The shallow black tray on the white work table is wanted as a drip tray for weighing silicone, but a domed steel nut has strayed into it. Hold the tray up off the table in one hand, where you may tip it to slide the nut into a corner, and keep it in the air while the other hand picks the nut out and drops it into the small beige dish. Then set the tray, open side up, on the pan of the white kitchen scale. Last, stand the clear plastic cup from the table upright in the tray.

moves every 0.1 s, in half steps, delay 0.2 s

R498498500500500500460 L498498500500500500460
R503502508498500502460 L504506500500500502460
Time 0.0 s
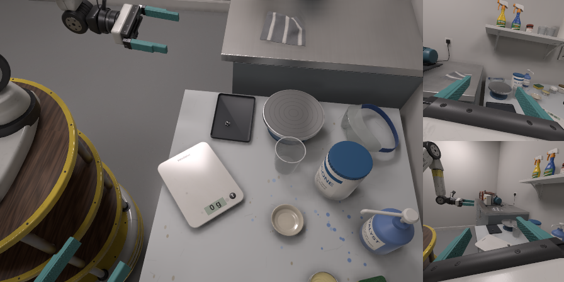C559 R449640279543507590587470461110e377564247 L468652427598507479479508403110e390560437

R508508521496502504460 L514518498501498508460
R521516542495504509500 L530538495500498518500
R531522561492508515500 L544558493501496526500
R539528576488510519460 L553572492501494532460
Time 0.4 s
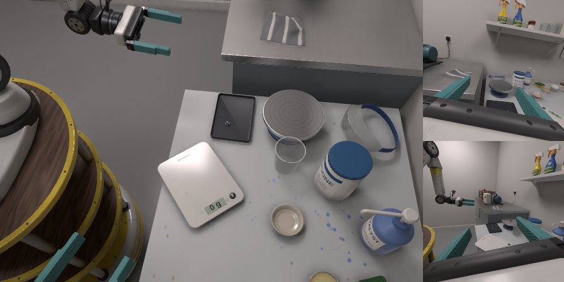C559 R450642282543510590588472460108e378563248 L470655427597511480479507402108e391560436

R541532584486510520460 L557578490502494536460
R543532584486510520500 L559578490504494536472
R543532584488510519500 L559578490504494536500
R543532584486510520500 L555578490502496534500
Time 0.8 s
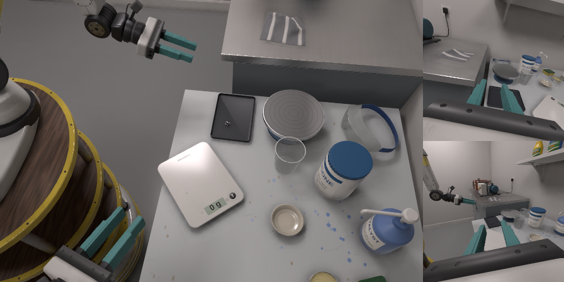C559 R459649300547524585588481457036e381559256 L483671425592535483481503402030e399562432

R543532584486510522500 L553574490501496528500
R541532582486510522500 L551570492502496520500
R541532582488510519500 L547564491501498510500
R539530580488510519500 L538550494500498504500
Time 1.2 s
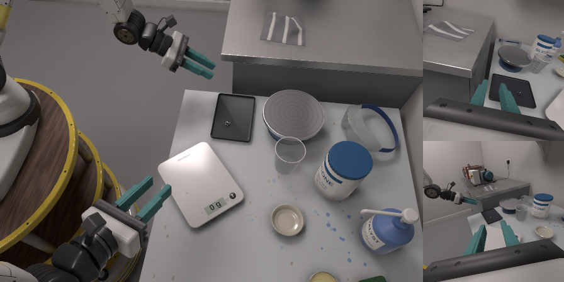C559 R470656318548539579587490452036e387556265 L496688423583555486484500401030e410567428

R537530576488508519500 L524532497
R531524561490508515500 L512514499
R521514542493506509500 L502504498
R509506523496504504500
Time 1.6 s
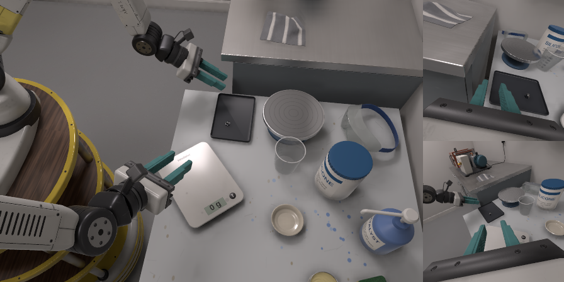C559 R478663336546553572585499447036e394557274 L504699422581558487485500401030e420575427

R503502508498502502500
hold
hold
hold
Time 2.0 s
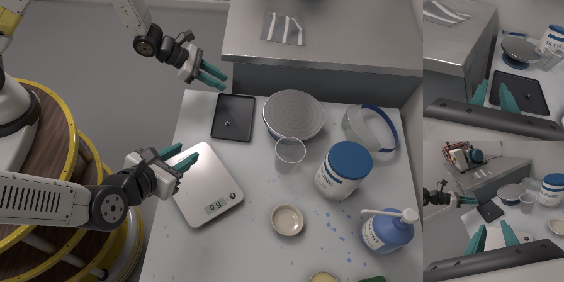C559 R481665340546556569583500445036e397557277 L504699422581557488485500401030e420576427

hold
R496498498
R496496496 L498496498
hold
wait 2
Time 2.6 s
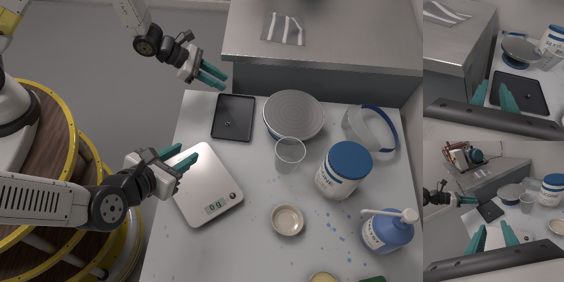C559 R480665340546556569583500445036e397557277 L504699422581557488485500401030e420576427

L502504500
L506512497
L514522496
L518528496500502500500
L518530496e521534508
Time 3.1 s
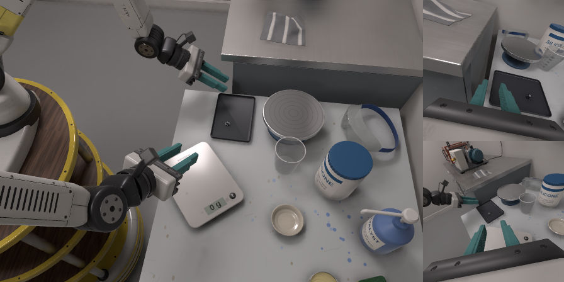C559 R481665340546556569583500445036e397557277 L505701421581557488485500401030e421577427

L515528494e521532506
L510522497e518526500
L506516497e514520498
L502512498e510516501
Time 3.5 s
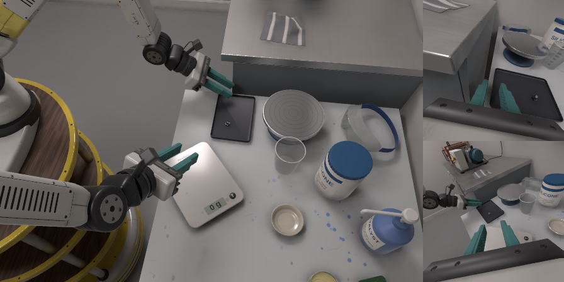C559 R481665340546556569583500445036e397557277 L509707421581558487484500401030e426584429

L500506498
hold
hold
L498498498502500500470
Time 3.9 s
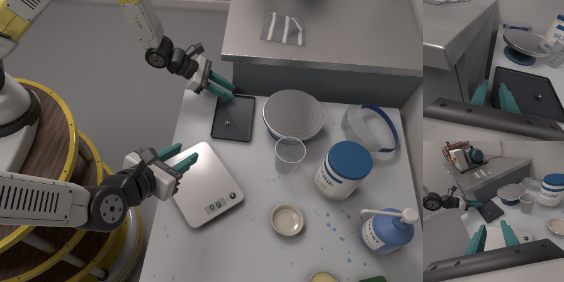C559 R481665340546556569583500445036e397557277 L510710420581557487484500401030e428587429

hold
hold
L498498500
hold
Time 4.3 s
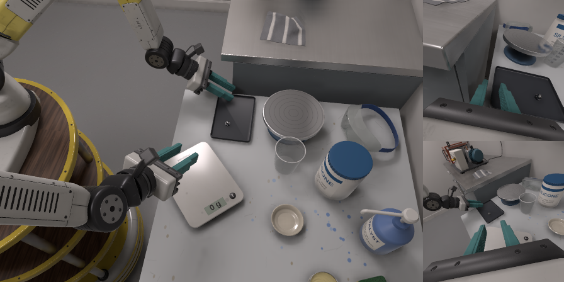C559 R481665340546556569583500445036e397557277 L510710420581558487484501401030e428587428

hold
hold
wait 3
R498502500 L498494498
R498504502 L498486498
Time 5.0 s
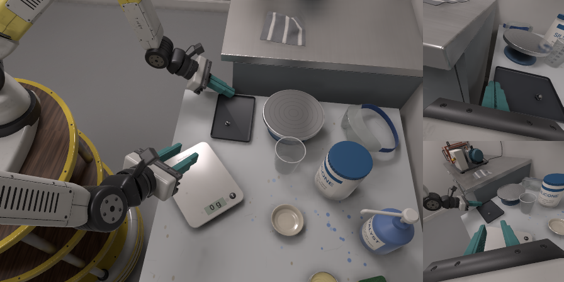C559 R481665340546556569583500445036e397557277 L510710420581558487484500401002e428587428

R501508506 L500470496
R503512508 L499458490500504500500
R503514508 L497448472498510500500
R503514510 L497440452498516500500
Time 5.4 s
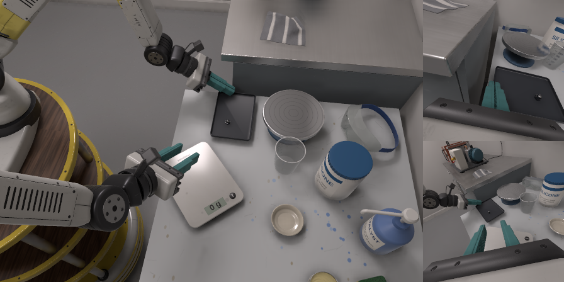C559 R481666341546556569583500445036e398558277 L510706420581558487484501401002e427584428

R505514510 L494442430500524500500
R505514508 L495448414500530498500
R505514508 L494456404500534498500
R505514510 L493466402500536500500e490490501
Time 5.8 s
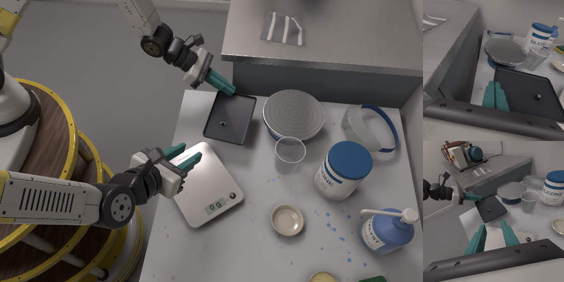C559 R483670343546556569583500445036e401560277 L510694408578558475470501405002e421575425

R505514510 L493478402498536500500
R503514510 L492488406498534500500
R503514508 L493494414500530500500
R503512508 L494496426500526500500
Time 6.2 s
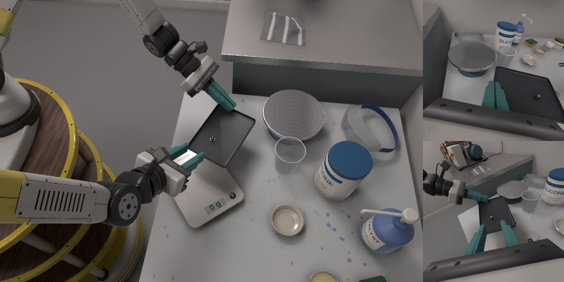C559 R484673345546556569583500445036e405563278 L509688386569558456446500416002e418572424

R503510506 L494498448498518500500
R500506504 L495498468498512500500
L494498485
R498498500
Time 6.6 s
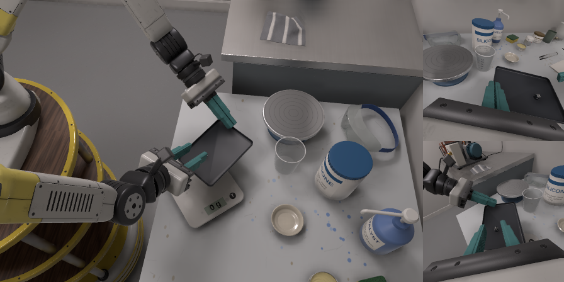C559 R485676347546556569583500445036e408565278 L508688373560558445432500427002e421573422

hold
hold
R500504504
R503512508500498498500
R507522511502498498500
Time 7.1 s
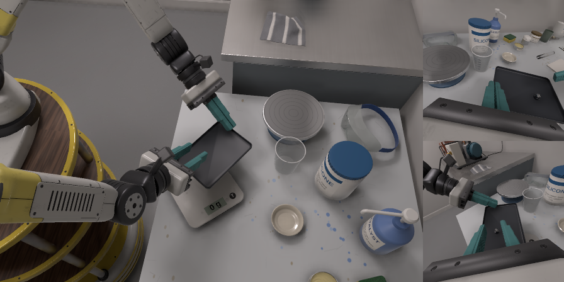C559 R485676347546556569583500445036e408566278 L508688372559558444431500428002e421574422

R512530515502500498500
R510532517
R507530513
R505524508
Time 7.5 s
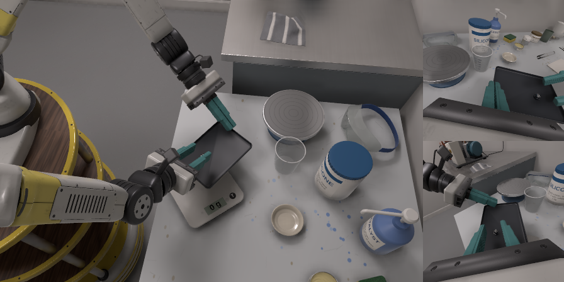C559 R488682350546555570584499445036e413570279 L508688372559558444431500428002e421574422

R503518506
R498512504
R498506500
hold
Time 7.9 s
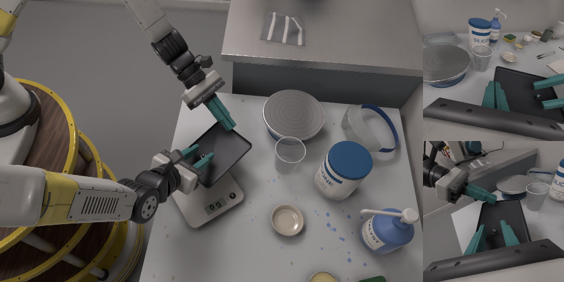C559 R489687352546555570584499445036e417575280 L508688372559558444431500428002e421574422

R498500500
R498500500502500500464
hold
R498498498
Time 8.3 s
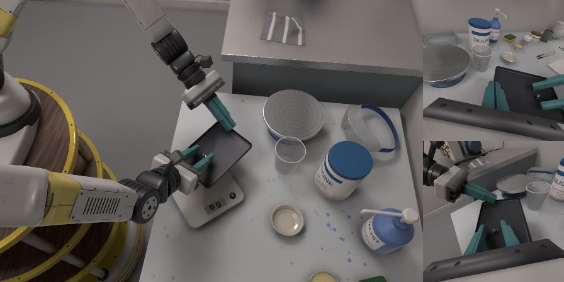C559 R489688353546555570584499445036e418575280 L508688372559558444431500428002e421574422

hold
hold
hold
hold
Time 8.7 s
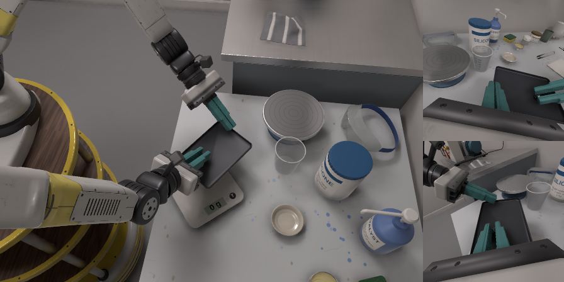C559 R489688353546555570584500445012e418576280 L508688372559558444431500428002e421574422

hold
R498488498
R498476496
R503462490500502498500
R512450483500504498500
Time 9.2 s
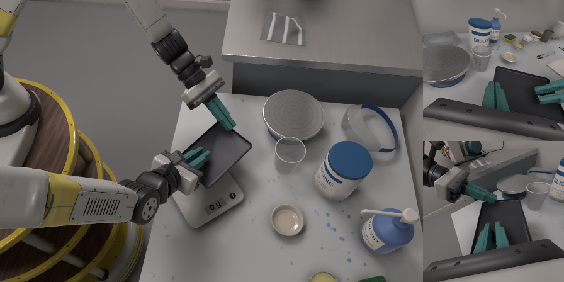C559 R489687352546555570584500445012e418575280 L508688372559558444431500428002e421574422

R533444470500508500500
R556446458502512500500
R571462448502514498500
R577484445502516498500
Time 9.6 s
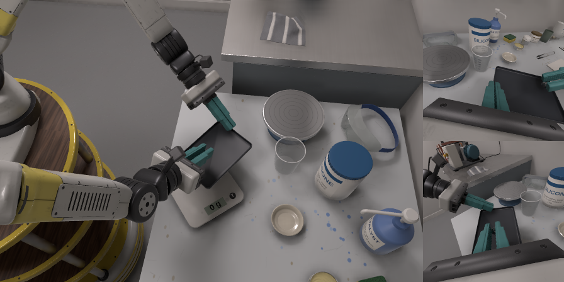C559 R493677349549555568582499442012e412569279 L508688372559558444431500428002e421574422

R579512445502516498500
R577538445502516498500
R575552448502518498500
R575556448502518498500
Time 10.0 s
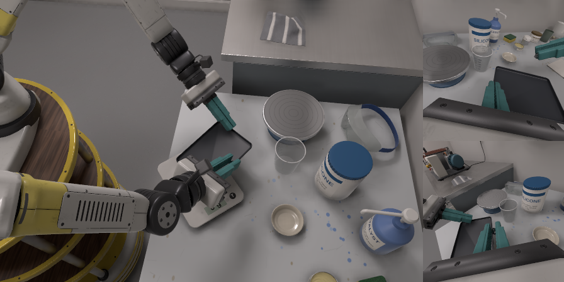C559 R510674337556553563575499434012e414572277 L508688372559558444431500428002e421574422

R575560446502518498500
R575560446502516498500
R573558448500516498500
R565552453500516498500
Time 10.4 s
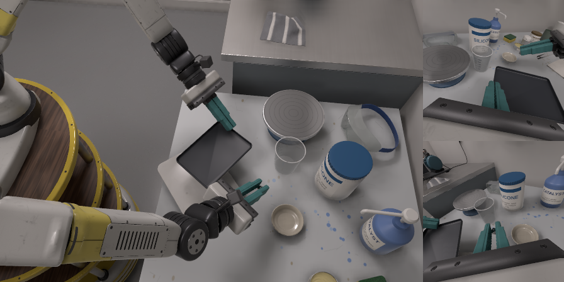C559 R527686326564552557566500425012e424587274 L508688372559558444431500428002e421574422

R548538465502512498500
R530524477502508498500
R513512489
hold
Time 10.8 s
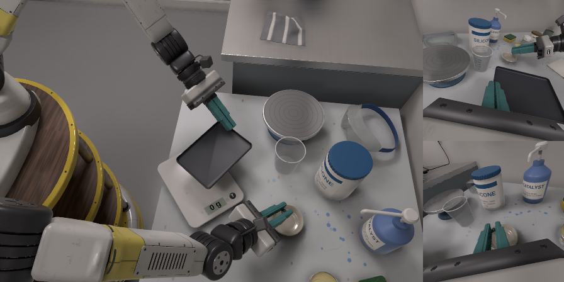C559 R541698316570551550558500419012e431601273 L508688372559558444431500428002e421574422

hold
hold
hold
hold
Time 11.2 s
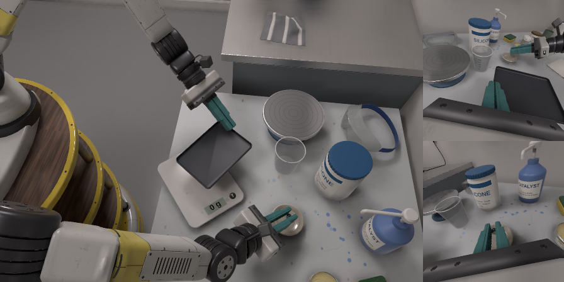C559 R543699315571551549557500418012e431604273 L508688372559558444431500428002e421574422

R498498502
hold
hold
R496498500
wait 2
R498502500
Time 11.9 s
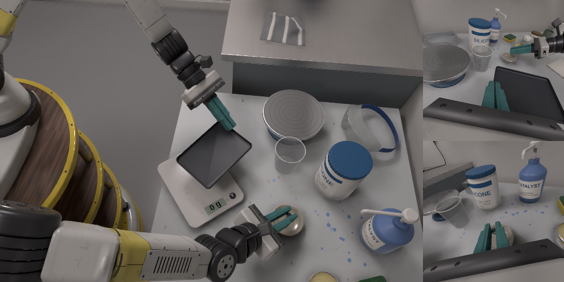C559 R543699315571551549557500418012e432604274 L508688372559558444431500428002e421574422

R498510500
R498518500498502500500
R500524498
R500526500
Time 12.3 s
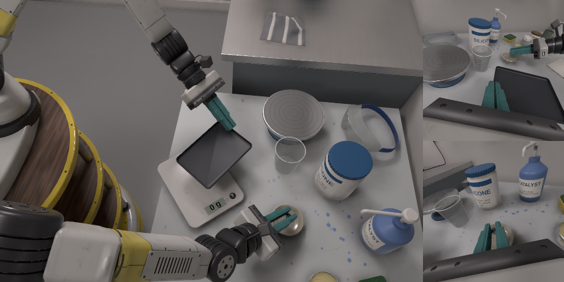C559 R543701315571551549557500418012e432604274 L508688372559558444431500428002e421574422

R500526500
R498518500
R498512500500500500516
hold
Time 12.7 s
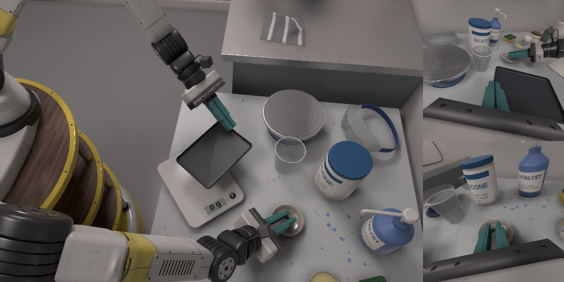C559 R544707315571551548556500417012e433609274 L508688372559558444431500428002e421574422

hold
hold
hold
hold
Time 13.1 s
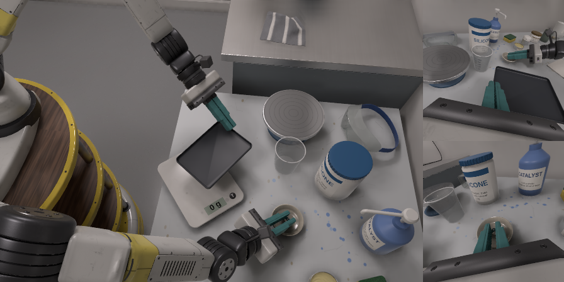C559 R544708315571551548556500417022e434610274 L508688372559558444431500428002e421574422

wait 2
R496490498 L493506493500504500500
R492480497 L488514485500510500500
R490466497 L479524474498516500500
R488454503500498500540 L472534465498520500500
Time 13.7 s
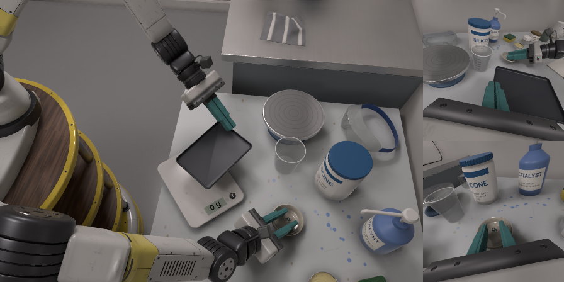C559 R544708315571551548556500417028e434610274 L507688371558558443430500428002e422574422

R490450521500490500540 L468540461498522500500
R492458541500482500540 L468538463498524502500
R494464559498474502540 L475530473498518502500
R495466569498470502540 L484518482500512500500
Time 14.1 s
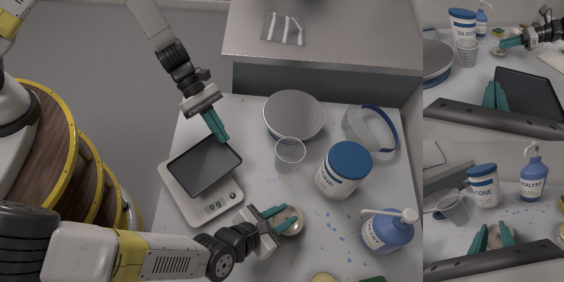C559 R542699316570551550559500419028e431603274 L502696364550557435421499439002e426580423

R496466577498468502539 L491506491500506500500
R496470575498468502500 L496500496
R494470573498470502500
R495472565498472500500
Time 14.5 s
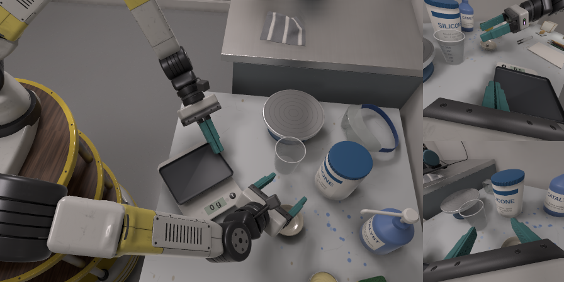C559 R542692331557553563575500434094e433601283 L499700360542557430415498447002e429584423

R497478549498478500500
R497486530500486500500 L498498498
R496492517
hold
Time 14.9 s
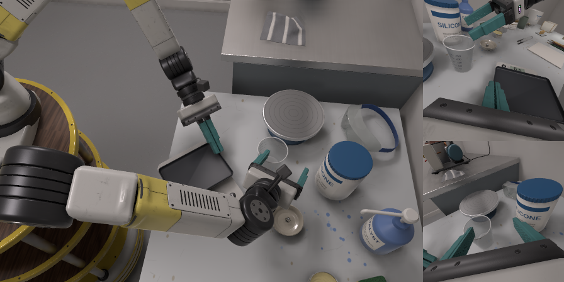C559 R541686345542555572587499450094e436603293 L499700360542557430415498447002e429584423

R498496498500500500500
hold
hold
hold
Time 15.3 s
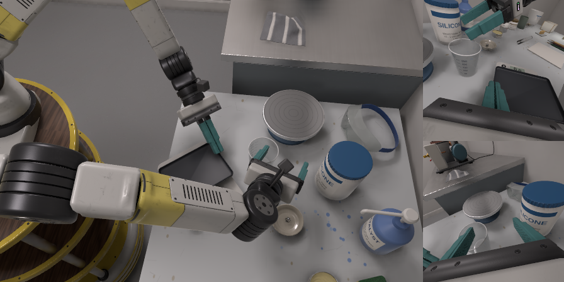C559 R541685347540555574588500453094e437604294 L499700360542557430415498447002e429584423

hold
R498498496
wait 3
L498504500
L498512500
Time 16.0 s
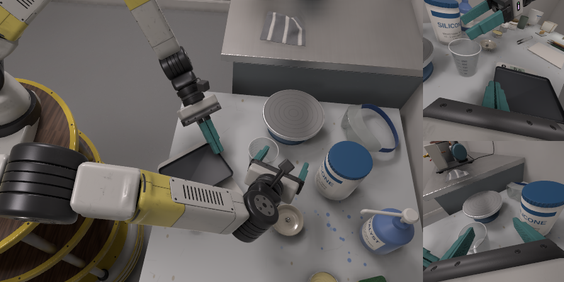C559 R541685347540555574588500453094e437604294 L499700360542557430415498447002e429584423

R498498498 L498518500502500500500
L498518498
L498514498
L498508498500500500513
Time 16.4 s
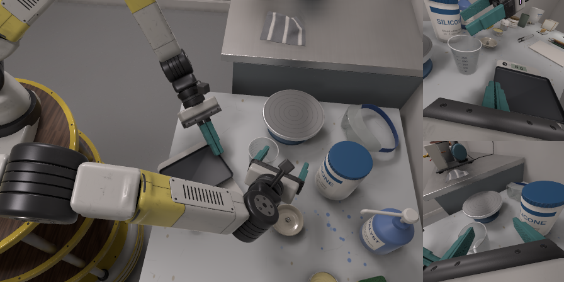C559 R541685347540555574588500453094e437604294 L499704360542558430415499447002e430586423

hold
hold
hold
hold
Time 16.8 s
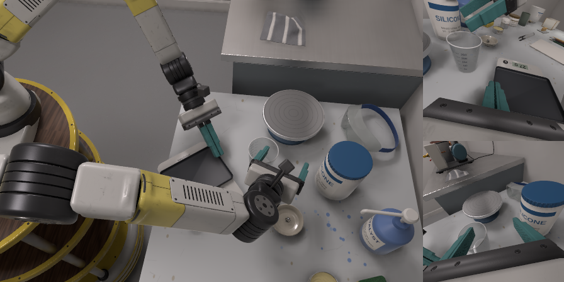C559 R541685347540555574588500453094e437604294 L499706360542558430415499447002e431588423

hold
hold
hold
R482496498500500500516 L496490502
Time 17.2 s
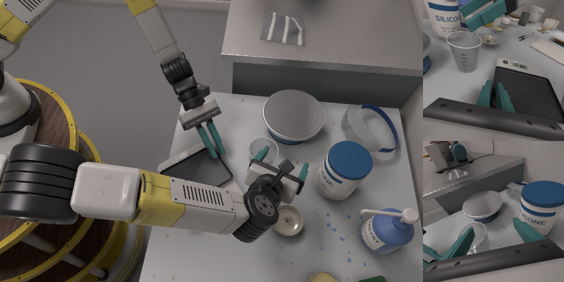C559 R541685347540555574588500453094e437604294 L499705360542558430415498447015e431588423

R466494498 L494478505
R441492498502500500500 L492460515
R428496500 L489448527500500500540
R434506507 L487444550500502500540
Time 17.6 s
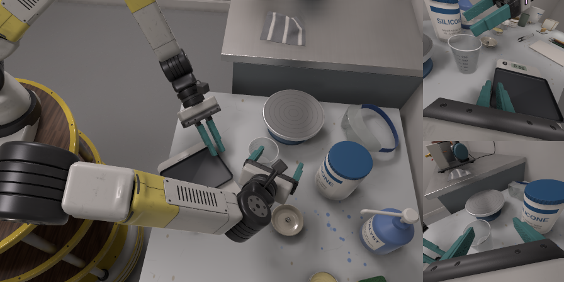C559 R536685347540555574588500453105e435601292 L498702361542558430415498447015e430586423

R455518515e496492498 L489444570500502500540
R485534528 L489446582500500500540
R508546535 L489450580500500500540
R516548538 L490462559500500500540
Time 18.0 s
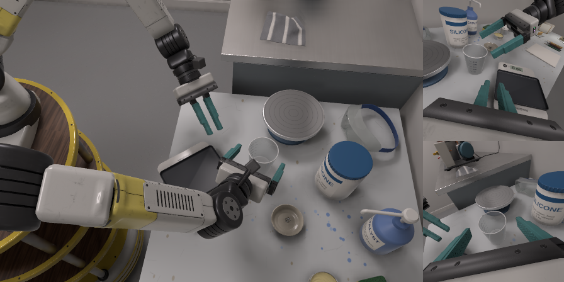C559 R525687349540554574588500453110e431592288 L496690373542558430415499448032e422576425

R516544534 L492476537500500500540
R513536529 L496488517500500500540
R511528523500500500475 L498494504500500500536
R506518515
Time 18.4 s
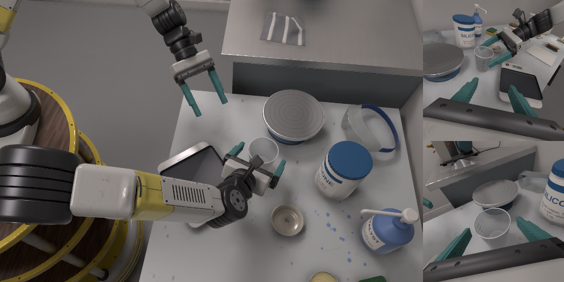C559 R529698357539554574588500453110e436602292 L494683385542558430415498448085e416571426

R503510508
hold
hold
hold
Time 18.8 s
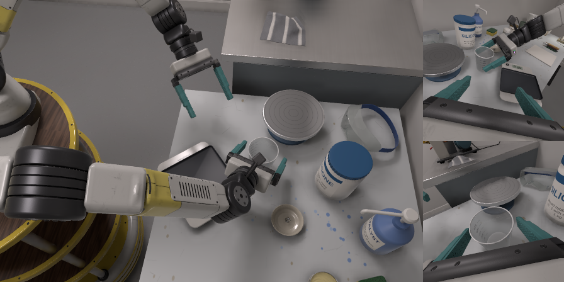C559 R530702360539555574588500453108e438607295 L494683385542558430415498448110e416571426

R498498498
hold
hold
R498498498500500498497
R498498498500500498496 L498498500
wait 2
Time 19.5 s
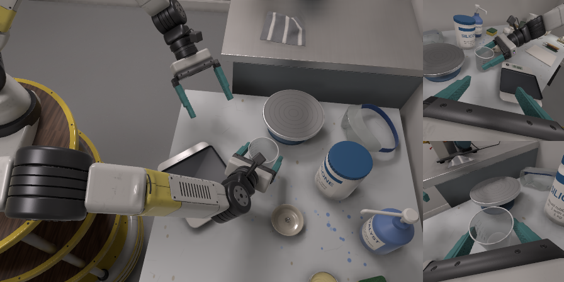C559 R530702360540554574588500453085e438607295 L494683385542558430415498448110e416571426

R498498498500500500497
hold
R496498500500500500497
hold
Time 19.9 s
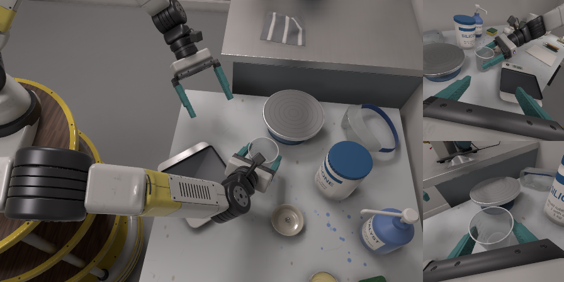C559 R530702360540554574588500453078e438607295 L494683386542558430415498448110e416571426

R498496498502500500497
hold
R498494498500500500500
R496488498
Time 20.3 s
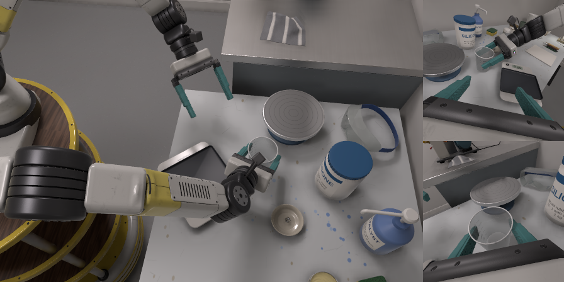C559 R530702360540554574588500453075e438607295 L494683386542558430415498448110e416571426

R496474496
R493458491
R483444488
R468440485
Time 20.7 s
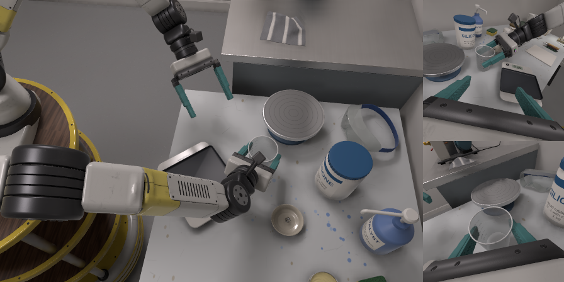C559 R530699360540554574588500453074e437605295 L494683386542558430415498448110e416571426

R450444485
R430454484
R418466483
R409478482
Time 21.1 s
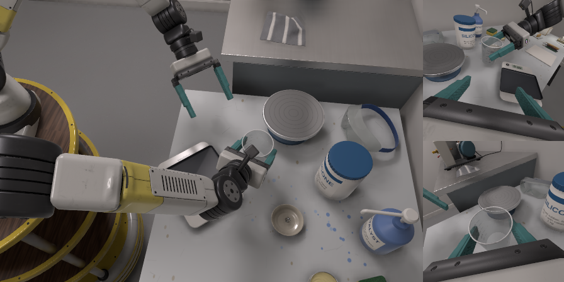C559 R524687357540554574588500453074e431592291 L494683386542558430415498448110e416571426

R407492482e464460470
R407506482
R412518485
R418528485
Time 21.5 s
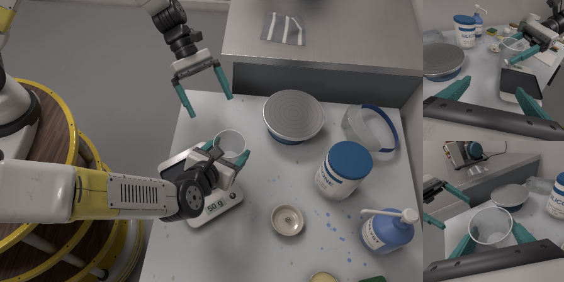C559 R505683353540554574588500452074e422580283 L494683386542558430415498448110e416571426

R432530487
R453524491
R472514497500498500500
hold
